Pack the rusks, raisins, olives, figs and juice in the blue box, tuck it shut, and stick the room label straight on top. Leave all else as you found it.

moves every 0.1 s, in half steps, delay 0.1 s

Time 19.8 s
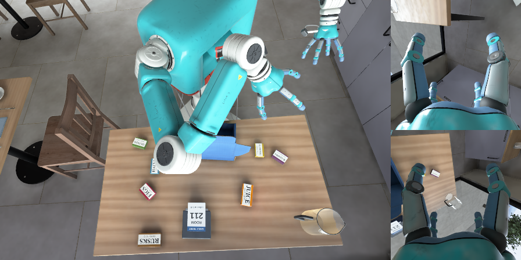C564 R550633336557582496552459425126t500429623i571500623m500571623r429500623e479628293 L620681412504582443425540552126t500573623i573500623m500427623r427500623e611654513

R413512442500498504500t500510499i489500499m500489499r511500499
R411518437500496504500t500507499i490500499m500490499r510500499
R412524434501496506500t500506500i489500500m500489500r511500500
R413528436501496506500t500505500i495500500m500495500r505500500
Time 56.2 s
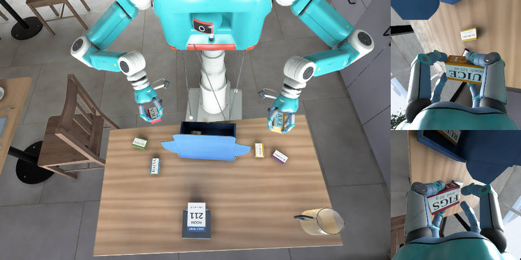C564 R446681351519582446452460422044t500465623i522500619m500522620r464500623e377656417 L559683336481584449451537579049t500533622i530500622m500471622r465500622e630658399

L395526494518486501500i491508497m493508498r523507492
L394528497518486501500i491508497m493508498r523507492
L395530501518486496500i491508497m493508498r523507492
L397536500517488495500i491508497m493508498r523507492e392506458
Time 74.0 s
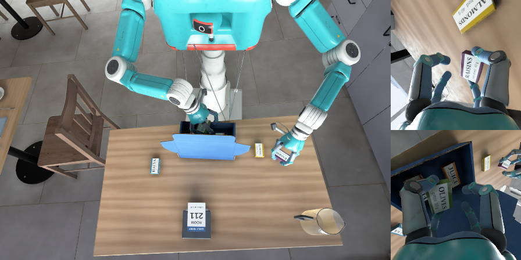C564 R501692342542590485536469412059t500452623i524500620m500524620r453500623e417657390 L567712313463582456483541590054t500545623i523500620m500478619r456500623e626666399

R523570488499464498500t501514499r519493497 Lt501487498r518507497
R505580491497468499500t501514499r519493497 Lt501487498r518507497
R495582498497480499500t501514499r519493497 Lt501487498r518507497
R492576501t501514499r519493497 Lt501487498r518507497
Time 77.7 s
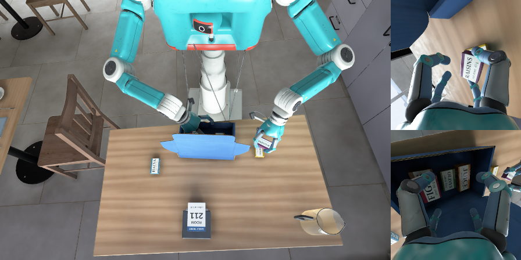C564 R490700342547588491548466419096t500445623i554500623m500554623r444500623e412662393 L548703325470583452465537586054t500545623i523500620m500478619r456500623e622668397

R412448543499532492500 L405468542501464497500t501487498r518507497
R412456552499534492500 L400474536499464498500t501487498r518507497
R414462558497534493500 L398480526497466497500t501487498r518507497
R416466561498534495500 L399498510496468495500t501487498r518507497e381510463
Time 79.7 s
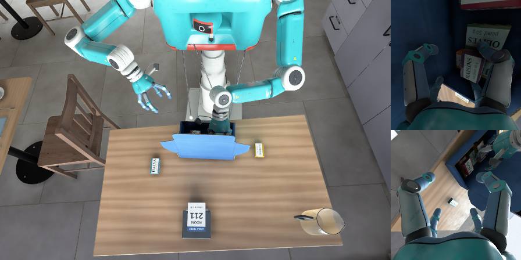C564 R449681367545582464500460409096t500445623i554500623m500554623r445500623e369654429 L507711332495582443434540564090t500555623i549500624m500451623r446500623e579678386

hold
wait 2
R517500490500508500500t500508500i492500500m500492500r509500500 L500472504
R536502477500516500500t500512500i489500500m500488500r512500500 L501444508
R546506466500524500500i489500500m500488500r512500500 L503434512500500504500e509480485
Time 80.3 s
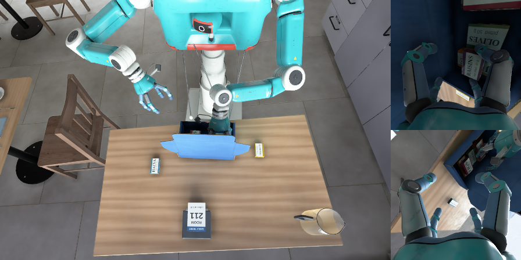C564 R451682365543582462497460409088t500449623i551500623m500551623r449500623e370655428 L507708332495582443434540564089t500552623i551500623m500449623r448500623e579677386

R547512464501530502500t500506500i488500500m500488500r512500500 L505436515501502508500t500496500i496500500m500504500r504500500
R544518465501534502500t500504500i488500500m500488500r512500500 L509442516504506518500t500488500i489500500m500512500r512500500
R539520465498534501500t500505500i488500500m500488500r512500500 L510450513508508527500i489500500m500512500
R534522468498534501500t500511500i489500500m500493500r511500500 L511458510508508534500t500491500i488500500m500512500r512500500
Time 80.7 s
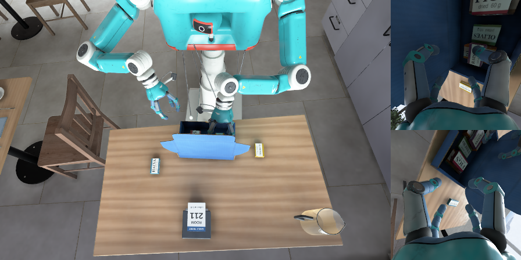C564 R461685357533583454476460411064t500458623i537500624m500536623r463500623e380661416 L509695335485582445433532566075t500544623i545500623m500456623r455500623e582675384

R527526468500534500500t500512500i494500500m500494500r505500500 L510460507508508534500t500489500i488500500m500512500r512500500
R524530470500534500500t500503500i497500499m500497499 L511462506508510534500t500488500i488500500m500512500r512500500
R520534471498534501500t500504499i490500497m500489497r510500498 L511462506508510534500t500488500i487500500m500512500r513500500
R514538472497532499500t500503500i499500500m500498500r502500500 L513462505510510533500t500497499i495500499m500505499r505500499
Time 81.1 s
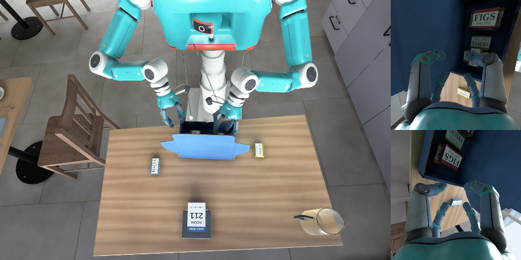C564 R466692350520582447455460420048t500468623i529500623m500529623r471500623e391668409 L511687336461579452432510573048t500531623i531500624m500469623r469500623e591677387

R508542474499532498500t500505499i494500499m500495499r506500499 L514462502510510533500t500492497i487500496m500513496r513500496e533504516
R505548476500534500500t500511497i487500495m500487496r513500495 L515464500510508533500t500498499i496500499m500503499r503500499
R501554478500532500500t500501501i503500501m500503501r497500501e534526498 L516462497512508532500t500492498i489500497m500510497r510500497
R498560481500524500500m500506502e522524505 L515464495512508532500t500501502i503500502m500497502r498500502
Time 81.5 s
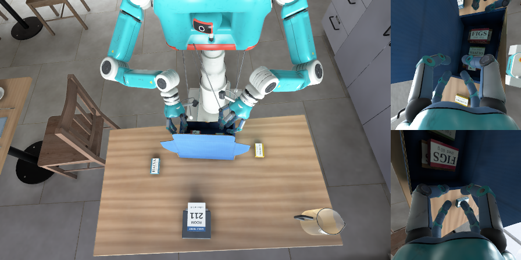C564 R468702344506582443437459434029t500476621i518500620m500519620r481500620e401674407 L514679337439570462438488577032t500524622i521500622m500479621r478500621e598679391

R496558486500514500500t500496502 L516462493512508532500t500499500i496500499m500503499r504500499
R497546493 L520460491514508531500t500502502i505500502m500495502r496500502
R497534499 L523460488516508530500t500501501
R498516501 L524460481516506530500
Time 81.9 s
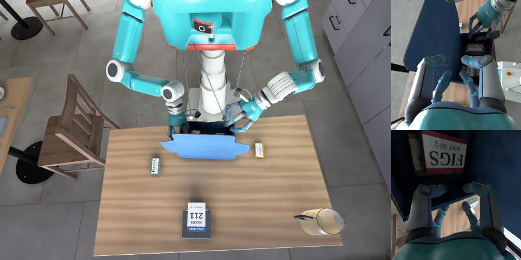C564 R467714341501582443431460440041t500473623i527500623m500527623r473500623e404679408 L517670335422557473448466578031t500523623i521500622m500479622r479500622e601680393

Rt500505500i495500500m500496500r505500500 L526460475517504529500
Rt500513500i488500500m500488500r513500500 L530466465517502529500
R500498500t500513500i487500500m500488500r513500500 L530474454519500529500
Rt500509500i487500500m500487500r513500500 L522492446518500527500
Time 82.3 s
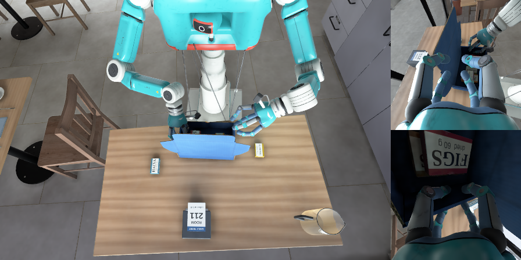C564 R467716341501582443431459440026t500481624i521500624m500521624r479500624e404680409 L523663328411541482460445574034t500524623i524500623m500476623r477500623e601679393

Rt500502499i494500499m500494499r507500499 L515510445517498523500
Rt500503499m500498499r502500499 L507520457511498515500
Rt500509496i492500495m500491495r508500495 L499518474
R499496503t500513494i485500492m500485492r514500492 L498510490
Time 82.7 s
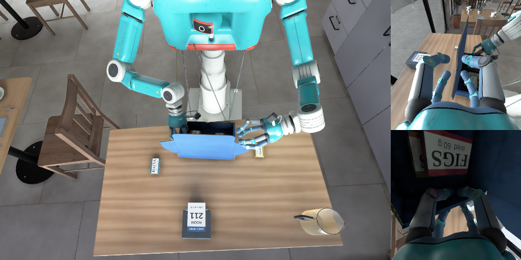C564 R467716341501582443431460440017t500485624i514500623m500515623r487500623e405680409 L526665318406530486469433567034t500524623i524500623m500476623r477500623e597678390

Rt500513493i484500491m500483491r516500491
Rt500512493i486500492r514500492
hold
Rt500513493i484500491m500483490r516500491
Rt500515492i482500489m500480488r518500489
Rt500516490i480500487m500478486r520500487
hold
hold
R501494502
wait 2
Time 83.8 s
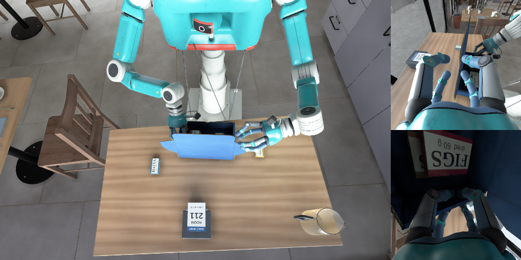C564 R467716341501582443431459440012t500488623i511500622m500513622r489500622e405680409 L525666317406530485468433567034t500524623i524500623m500476623r477500623e596678389

hold
L477498503
L456498504498500501500t500496500i496500500m500503500r504500500
L450496505487504499500t500495500i495500500m500504500r505500500
L459496505472508495500t500495500i495500500m500504500r505500500
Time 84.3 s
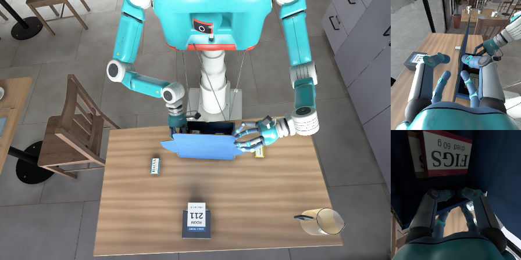C564 R467716341501582443431459440012t500488623i511500622m500513622r489500622e405680409 L521667317406530485468433567033t500523623i523500623m500476623r477500623e593678389

L475496507460512494500t500496500i496500500m500504500r504500500
L492496506451514493500t500498499i497500499m500503499r503500499
L500500509448514492500t500493497i489500495m500510496r510500495
L501502513448512492500t500489495i484500492m500515493r516500492
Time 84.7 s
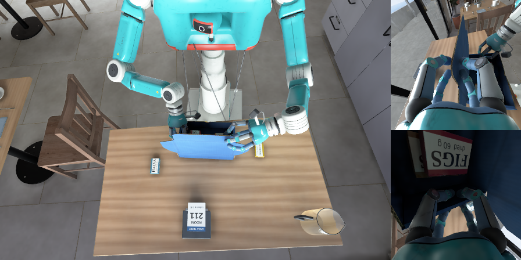C564 R467716341501582443431459440012t500488623i511500622m500513622r489500622e405680409 L515666318406529485472456585023t500518623i518500623m500481623r482500623e591679389

L502502514448510492500
L502502514448510492500t500495498i488500494m500507497r513500494
Rt500511494i488500493m500484491r513500493 L502504514448510490500t500509505i503500502m500490506r498500502
Rt500512493i486500492m500483490r514500492 L502506514448510490500t500510505m500488506
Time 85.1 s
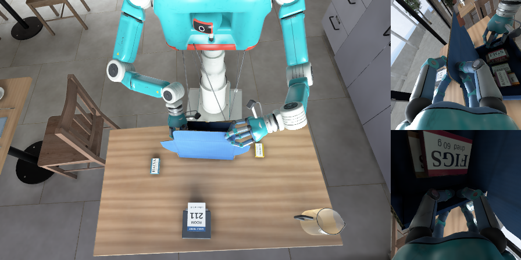C564 R467716341501582443431459440012t500488623i511500622m500513622r489500622e405680409 L515667321406528481478493597002t500507618i515500622m500492618r485500622e592682392

Rt500514492i484500491m500481488r516500491 L501508513448510490500r497500501
Rt500516491i482500489m500479486r518500489 L501508513446508491500m500497501r497500501
Rt500516490i481500488m500477485r519500488 L501510513446508491500m500501500
L500512511446508491500
